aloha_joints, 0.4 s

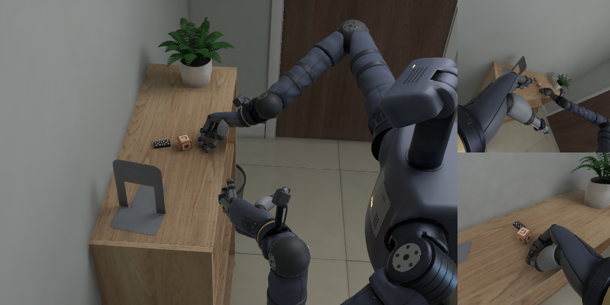R joints -49 107 32 123 30 -44 141, 557 -324 14, 48 48 -73, 71 -71 0, 4, tips 16 33 125, 16 60 126, 7 44 67, -10 42 59, -22 41 54. L joints 45 19 7 134 82 -97 90, 396 88 262, -19 -95 -23, -98 17 11, 96, tips 15 12 123, 21 -106 124, 4 -106 125, -13 -107 122, -28 -104 102. Torso joints 751. Camera 376 990 1150, 6 -75 -66, -100 -9 0
[0.791, 0.329, 0.118, 2.337, 1.429, -1.686, 1.569, 1.00, 0.015, 0.012, 0.123, 0.021, -0.106, 0.124, 0.004, -0.106, 0.125, -0.013, -0.107, 0.122, -0.028, -0.104, 0.102, -0.850, 1.866, 0.553, 2.148, 0.516, -0.760, 2.454, 0.04, 0.016, 0.033, 0.125, 0.016, 0.060, 0.126, 0.007, 0.044, 0.067, -0.010, 0.042, 0.059, -0.022, 0.041, 0.054, 0.751]

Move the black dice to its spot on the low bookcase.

[0.791, 0.329, 0.117, 2.337, 1.429, -1.686, 1.568, 1.00, 0.015, 0.012, 0.123, 0.021, -0.106, 0.124, 0.004, -0.106, 0.125, -0.013, -0.107, 0.122, -0.028, -0.104, 0.102, -0.850, 1.867, 0.553, 2.148, 0.517, -0.760, 2.455, 0.11, 0.016, 0.028, 0.125, 0.015, 0.065, 0.126, 0.007, 0.044, 0.065, -0.010, 0.042, 0.059, -0.022, 0.041, 0.053, 0.751]
